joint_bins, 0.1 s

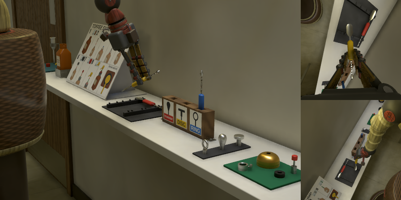R joints 31 22 32 119 -2 -16 52, 450 -252 147, 33 -19 -92, 94 18 30, 19. Torso joints 427. Camera -668 -1382 482, 69 67 -25, 70 -72 -1

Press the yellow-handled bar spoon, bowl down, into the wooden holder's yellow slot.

132 125 132 131 127 113 117 1 128
